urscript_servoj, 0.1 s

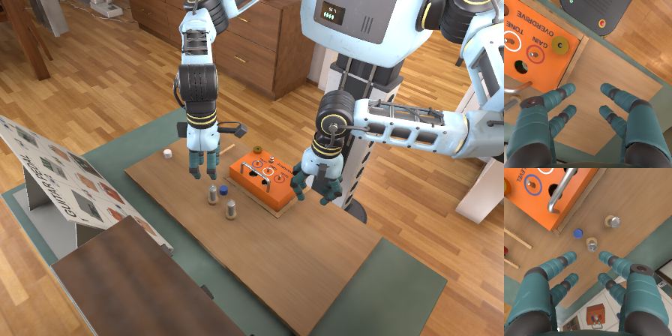R joints 70 13 -77 66 70 -90 10, 541 -51 135, -2 1 -100, 76 66 -1, 30, tips 18 -23 131, 19 23 131, -19 23 131, -19 -23 131. L joints 60 49 -78 114 68 -87 4, 404 162 110, -2 -1 -100, -50 87 0, 34, tips 19 25 131, 19 -25 131, -19 -25 131, -19 25 131. Torso joints 706. Base. Camera 875 367 665, -54 -46 -71, -68 73 5
servoj([1.2302, 0.2305, -1.3447, 1.1517, 1.2291, -1.5649, 0.1696]) # right
rq_move(187) # right
set_thumb([0.018, -0.023, 0.131]) # right
set_index([0.019, 0.023, 0.131]) # right
set_middle([-0.019, 0.023, 0.131]) # right
set_ring([-0.019, -0.023, 0.131]) # right
servoj([1.0388, 0.8476, -1.3659, 1.9867, 1.1901, -1.5252, 0.0626]) # left
rq_move(178) # left
set_thumb([0.019, 0.025, 0.131]) # left
set_index([0.019, -0.025, 0.131]) # left
set_middle([-0.019, -0.025, 0.131]) # left
set_ring([-0.019, 0.025, 0.131]) # left
set_torso([0.706])
set_base([0.000, 0.000, 0.0000])

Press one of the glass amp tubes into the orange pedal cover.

servoj([1.2266, 0.1757, -1.3593, 1.0266, 1.2252, -1.5129, -0.0489]) # right
rq_move(186) # right
set_ring([-0.019, -0.023, 0.132]) # right
rq_move(179) # left
set_middle([-0.019, -0.026, 0.131]) # left
set_ring([-0.019, 0.025, 0.130]) # left
